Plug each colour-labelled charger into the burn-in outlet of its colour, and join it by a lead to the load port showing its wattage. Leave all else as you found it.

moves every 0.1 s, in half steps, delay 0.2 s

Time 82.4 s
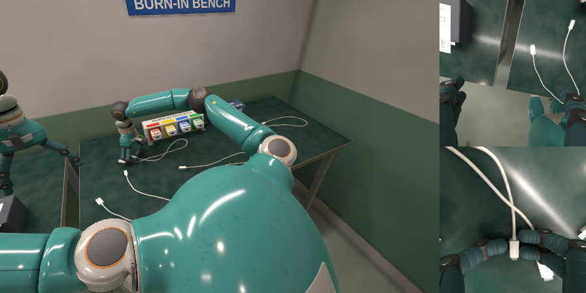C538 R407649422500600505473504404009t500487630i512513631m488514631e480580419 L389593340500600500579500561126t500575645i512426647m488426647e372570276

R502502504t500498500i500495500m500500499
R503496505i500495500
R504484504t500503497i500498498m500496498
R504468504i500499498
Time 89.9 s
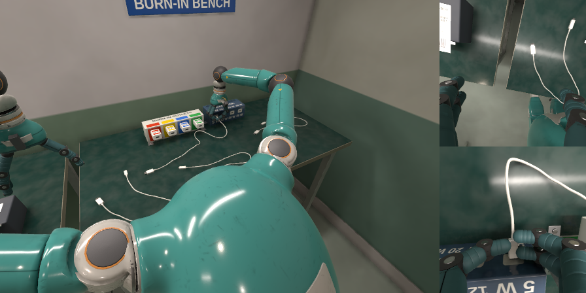C538 R497638486496600495413494451004t500489629i512508630m488511631e554575441 L389593340500600500579500561126t500575645i512426647m488426647e372570276

hold
R493502513
R491502518
R490502521
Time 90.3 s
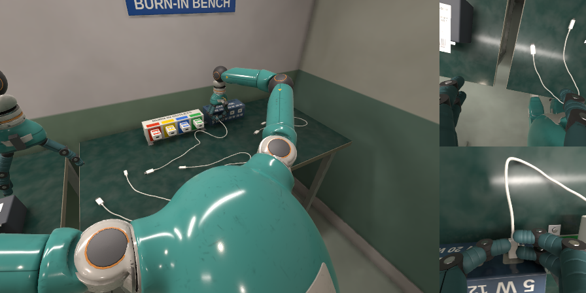C538 R496638486496600495413494451004t500489630i512508630m488511631e554575441 L389593340500600500579500561126t500575645i512426647m488426647e372570276

R488502521
R487502524
hold
R493502513
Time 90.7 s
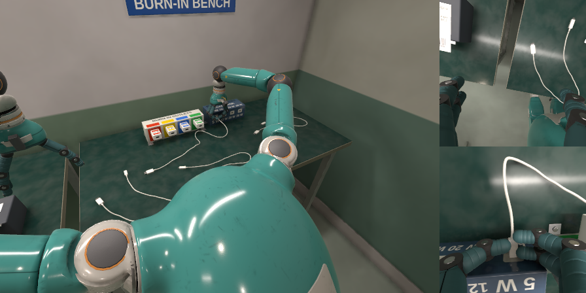C538 R496637487497600494413494451004t500489629i512508630m488511631e553575441 L389593340500600500579500561126t500575645i512426647m488426647e372570276

R497502504
R497502504
R497502504
hold
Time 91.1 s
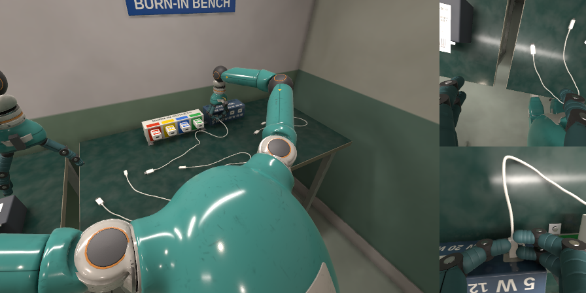C538 R496638487496600495413494451004t500489629i512508630m488511631e554575441 L388593340500600500579500561126t500575645i512426647m488426647e372570276

hold
hold
hold
hold
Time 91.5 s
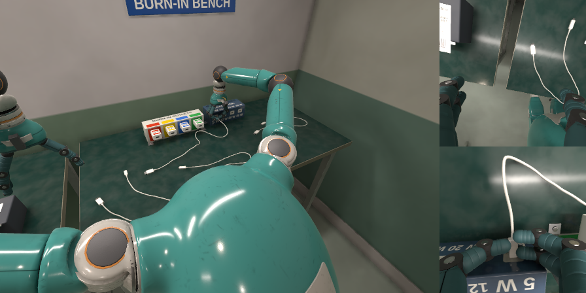C538 R496638487496600495413494451004t500489629i512508630m488511631e554575441 L388593340500600500579500561126t500575645i512426647m488426647e372570276

hold
hold
hold
hold
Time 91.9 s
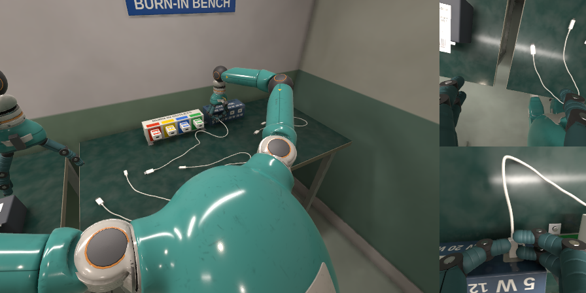C538 R496638487496600495413494451004t500489629i512508630m488511631e554575441 L389593340500600500579500561126t500575645i512426647m488426647e372570276

hold
hold
hold
R497502504
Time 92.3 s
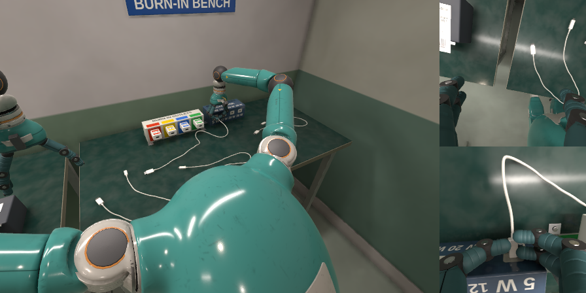C538 R496638487496600495413494451004t500489629i512508630m488511631e554575441 L389593340500600500579500561126t500575645i512426647m488426647e372570276

hold
hold
hold
hold
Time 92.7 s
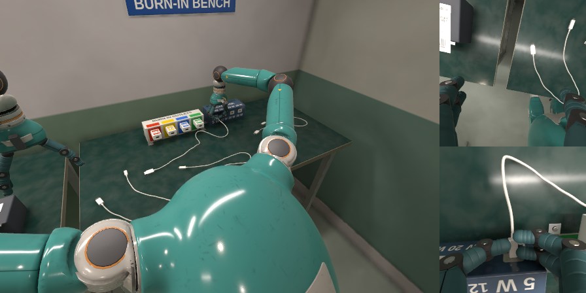C538 R496638487496600495413494451004t500489629i512508630m488511631e554575441 L389593340500600500579500561126t500575645i512426647m488426647e372570276

hold
hold
hold
hold
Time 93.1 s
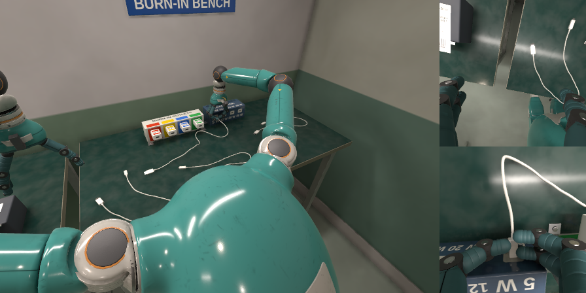C538 R496638487496600495413494451004t500489629i512508630m488511631e554575441 L389593340500600500579500561126t500575645i512426647m488426647e372570276

hold
R500502500
R501500497t500514491i500489494
Rt500510493i500493496m500491495
R500500500t500501498i500501499m500498498
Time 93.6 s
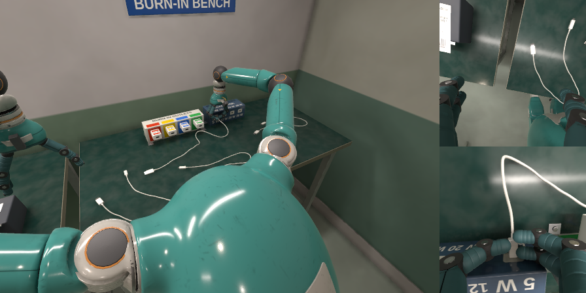C538 R496638487496600496413494451004t500489629i512508630m488511631e555575441 L388593340500600500579500561126t500575645i512426647m488426647e372570276

Rt500495500i500506500m500504499
Rt500495501i500507501m500504500
Rt500495501i500506501m500504500
Rt500498500m500502500
